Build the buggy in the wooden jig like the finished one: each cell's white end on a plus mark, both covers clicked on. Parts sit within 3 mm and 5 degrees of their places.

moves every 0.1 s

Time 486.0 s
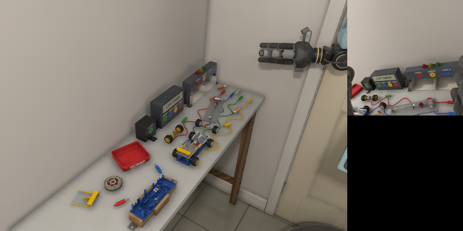C536 R590617518404507527528536589152t500408676i530590678m500590678r470590678e662497487

hold
Ri500503499r500503499
Ri500513494r500513494
Ri500521490r500521490
Ri500528482r500528482
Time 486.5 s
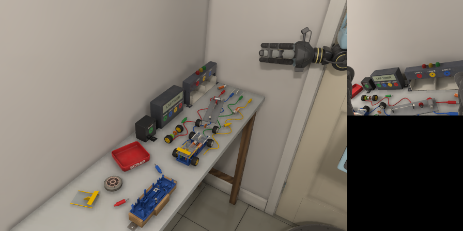C536 R590617518404507527528536589152t500408676i530601674m500590678r470601674e662497487

Ri500521485r500521485
Ri500512490r500512490
hold
Ri500508494r500508494
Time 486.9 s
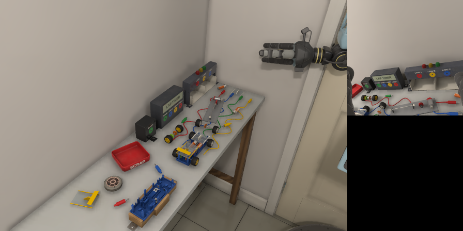C536 R590617518404507527528536589152t500407676i530618663m500590678r470618663e662497487

Ri500507494r500507494
R497502498t500504500m500497500
R493505495501500498500t500507500m500493500
R487509491504499493500t500510500m500490500
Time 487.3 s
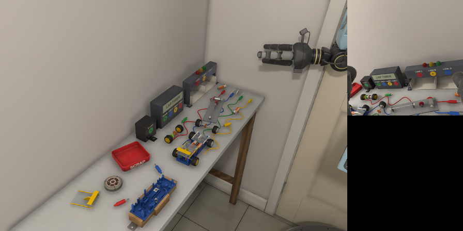C536 R588619516404509527529534589149t500412676i530625657m500585679r470625657e661498488

R481512486508498486500t500511500m500489500
R479513485511497479500t500510499m500489499
R480511486513495473500t500508499m500489499
R482510488512493470500t500507499m500490499
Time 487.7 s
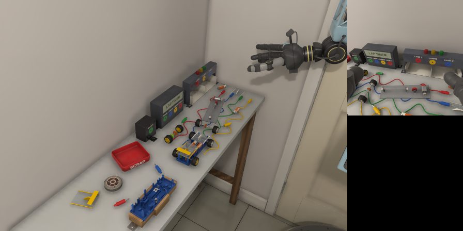C536 R580624510410535525530509595124t500424676i530625657m500571678r470625657e649489477

R483509489510491468500t500506500m500496500
R484508490509490468500t500507500m500496500
R484507490508489468500t500500501m500492501
R486507492506489471500t500510502i500497503m500474500r500497503
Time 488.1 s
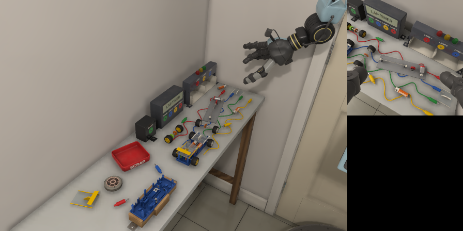C536 R573629506430569519513486598112t500428676i530625657m500564678r470625657e638475455

R488506494503490477500t500499500i500500499m500499500r500500499
R490506495502491480500t500503499i500500499m500506500r500500499
R491505496502492482500t500502499i500502498m500512500r500502498
R492504495502492485500t500502499m500507499
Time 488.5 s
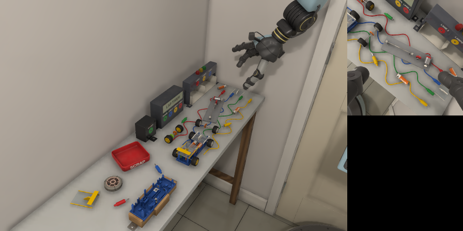C536 R569632503450585514495481598109t500432676i530625657m500564678r470625657e633472447

R493504496501493488500e480500489
R494504497500494489500e474501487
R493505496500494489500e474503488
R494505497500493489500e475504489
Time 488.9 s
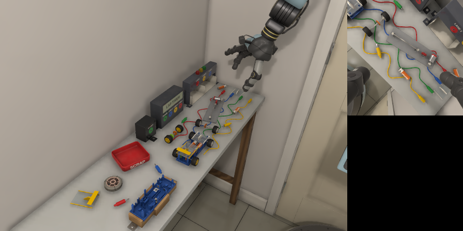C536 R566634502463592510482483597110t500433676i530625657m500566678r470625657e624472442

R493505496500492488500e473505489
R491506495500490487500e471506490
R490507494500489486500e470508491
R491508494499488486500e470510492
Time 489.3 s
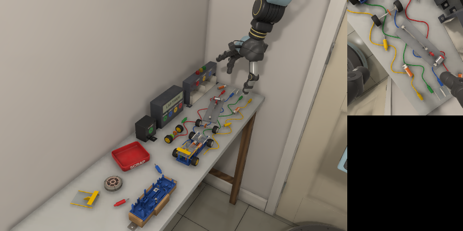C536 R563637499480598505465488593110t500433676i530625657m500566678r470625657e613475438

R486511492499483485500e465514493
R481516488499476484500e461519496
R476520485499470487500
R474523483500469493500
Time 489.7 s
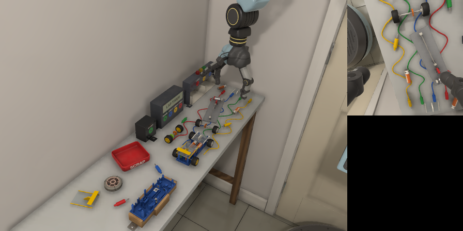C536 R554644494499600500432499573110t500433676i530625657m500566678r470625657e598482437

R470528479500475498500
R465533475499484500500
R465535475500492500500
R469533478500498501500
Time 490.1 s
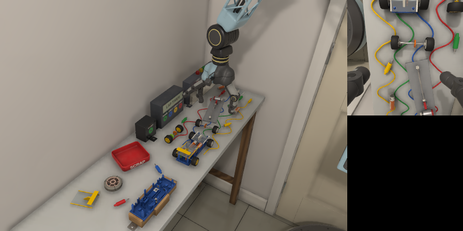C536 R542656485501600500418501557110t500433676i530625657m500566678r470625657e585491439

R477525483
R485518490
R492511494
R496506497
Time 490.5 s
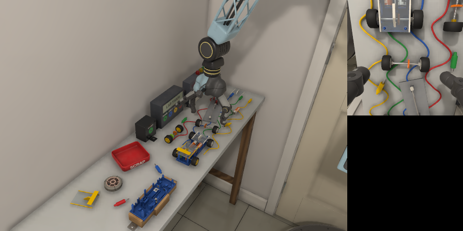C536 R534665480500600500418500557110t500433676i530625657m500566678r470625657e578498439

hold
hold
hold
R502511499t500503500m500497500
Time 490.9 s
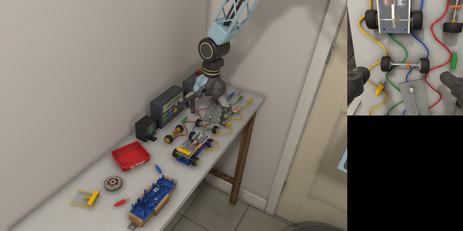C536 R534666480499600500418500557110t500433676i530625657m500566678r470625657e578498439

R503523499t500504500m500495501
R502526500t500512501i500495504m500483501r500495504
R501521500t500500501i500500501m500498500r500500501
R501514500t500508501i500497503m500486500r500497503
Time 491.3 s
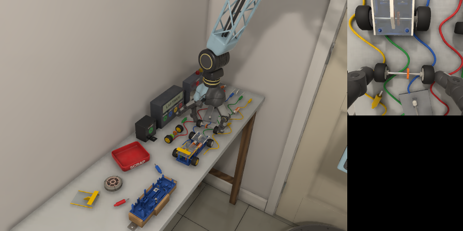C536 R535676479500600499418500557095t500438677i530623659m500557678r470623658e574504443

R501509500t500497499i500502498m500506499r500502498
Rt500498499m500505500
Rm500508500
R500500500m500504500
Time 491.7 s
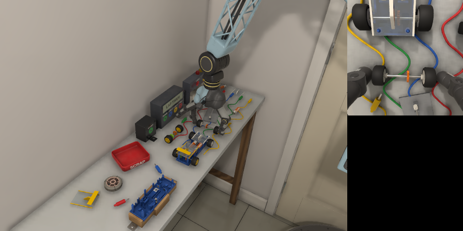C536 R535678479499600500418500557102t500436676i530624657m500561678r470624657e573506444

hold
Rt500504500m500499500
Rt500506500m500495500
hold
Rm500495500
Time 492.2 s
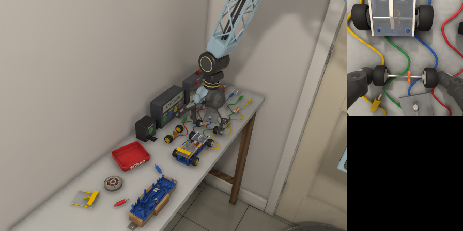C536 R535678479499600500418500557095t500441676i530624657m500558678r470624657e573506444

Rm500497500
hold
Rt500499500m500497500
Rt500502500i500497503m500492500r500497503
Rt500505500i500494505m500488499r500494505
Rt500506500i500493506r500493506
Rt500509500i500492506m500488499r500492506
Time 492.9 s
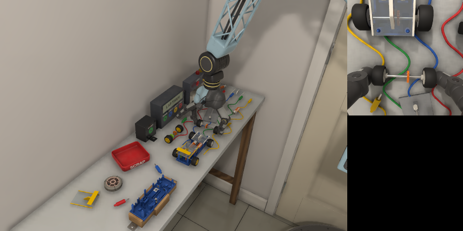C536 R535678479499600499418500557090t500441676i530620661m500554678r470620661e573506444

Ri500492506r500492506
Rt500507500i500492506m500491500r500492506
R500499500t500505500i500492505m500493500r500492505
R500498500t500504500i500492505m500495500r500492505
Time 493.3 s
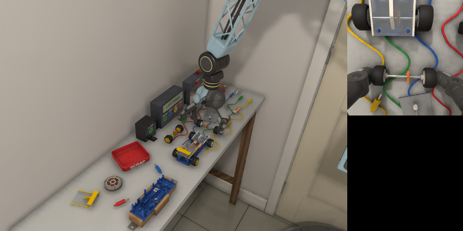C536 R535678479499600499418500557090t500441676i530612667m500554678r470612667e573506444

R500494500t500503500i500494504m500496500r500494504
R500488499i500499501r500499501
R500478497501500502500t500504500i500502499m500495500r500502499
R499470492503500504500t500506500i500501499m500492500r500501499
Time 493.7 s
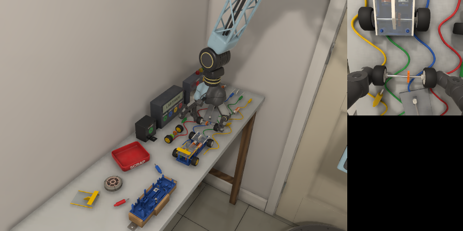C536 R535672479498600500418499557090t500441676i530606670m500555678r470606670e576501442

R497468481507500511500i500498501r500498501
R495470470510500518500i500495503r500495503
R493473461511500521500i500495503r500495503
R489477453509500520500t500505500
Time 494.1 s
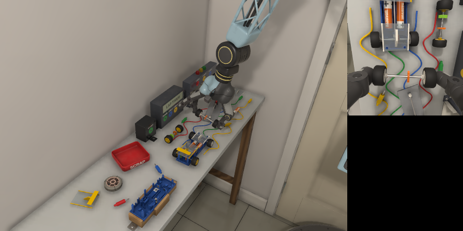C536 R532659467476596513422472555090t500441676i530603672m500555678r470603672e589487435

R484482447504499515500m500493500
R480486446499498508500
R477490447496498503500i500501499r500501499
R474494447495499502500
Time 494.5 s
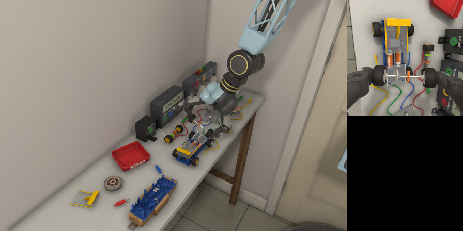C536 R525653447462591515426460553090t500441676i530602673m500555678r470602673e591482426

R473497448495499502500
R471498449495498502500
R470500451493498498500
R470503456489498491500
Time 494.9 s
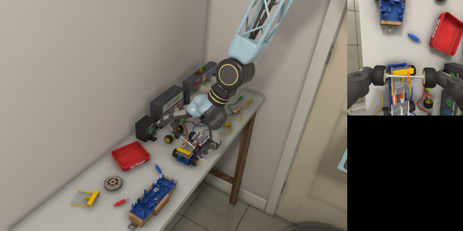C536 R511652422461592506425464556090t500441676i530603672m500555678r470603672e586483415

R469506459486497486500
R468509462485497483500e470523484
R470511468487497484500e468528492
R479513478492498489500
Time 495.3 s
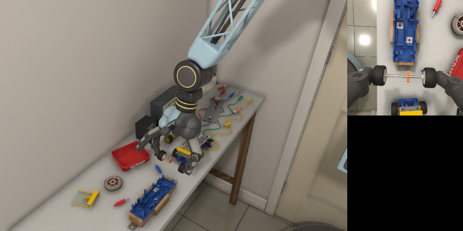C536 R499655406480597488418490557090t500441676i530603672m500555678r470603672e573492405

R488512487496499495500
R495509494498500499500
R498506499
hold
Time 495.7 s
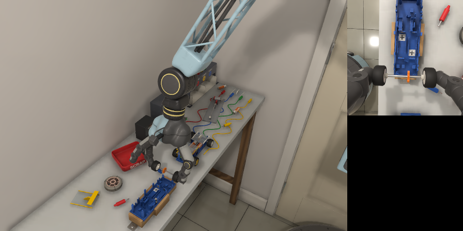C536 R495660401488598482417500556090t500441676i530603672m500555678r470603672e568497405

hold
R499510500
R497520500
R497524500
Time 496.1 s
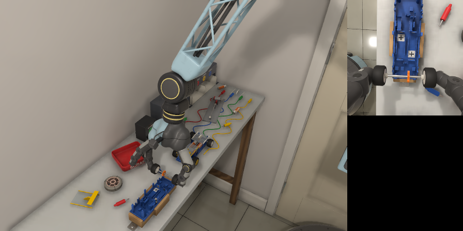C536 R494664401488598482417500556090t500441676i530603672m500555678r470603672e566500406

R499521499
R501516500
R500511500
R500507500
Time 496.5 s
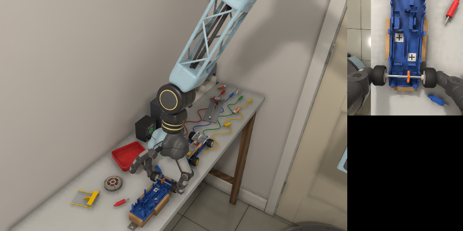C536 R494671401488598482417500556090t500441676i530603672m500555678r470603672e561505408

R500504500500500500500
hold
hold
hold
Rt500502500m500496500
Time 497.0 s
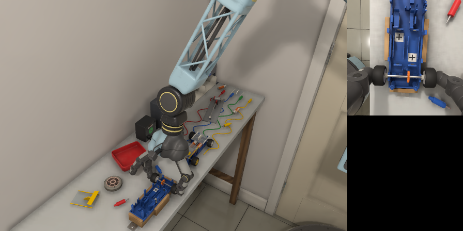C536 R494673401488598482417500556091t500441676i530603672m500555678r470603672e561506408

Rt500499500m500499500
Rm500501500
Rt500499500
Rt500499500m500501500
Rm500502500
Rt500495500i500501499m500506500r500501499
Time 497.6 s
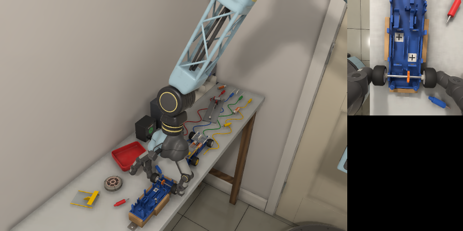C536 R494673401488598482417500556094t500440676i530603672m500556678r470603672e561506408

Rt500492500i500511493m500509500r500511493
Ri500514492r500513492
Ri500513492r500513492
Rt500498500i500511492r500510493
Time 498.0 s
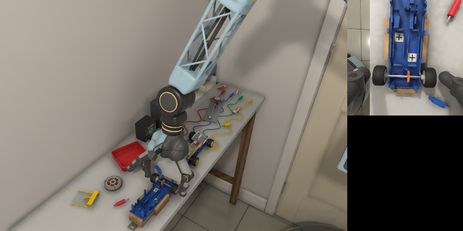C536 R494673401488598482417500556109t500433676i530617664m500565678r470615665e561506408

Ri500507494r500509493
Ri500505496r500507494
Ri500505496
R500496501i500504496
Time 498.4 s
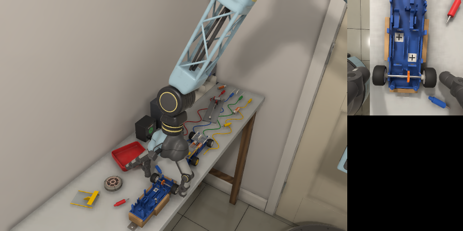C536 R494673401488598482417500556109t500433676i530621660m500565678r470623658e561506408

R500490501i500503497r500501499
R501479502i500503497
R501467506i500505496
R503463518504495504500
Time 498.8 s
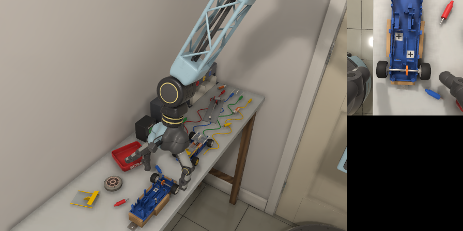C536 R494664402488598482417500556109t500432676i530622660m500565678r470624657e566500407

R506468534509488512500i500503497
R508476542514481516500
R508483541518478516500
R507487537521476515500
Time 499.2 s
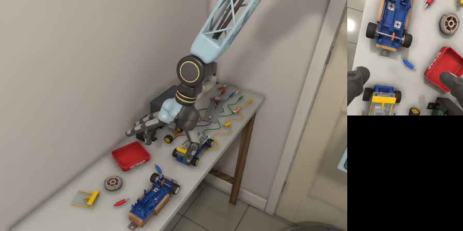C536 R496653419470595496409473531110t500432676i530625657m500565678r470624657e578489413

R506489537522475512500
R506489542521474507500
R506492546520472501500
R506495549519471496500
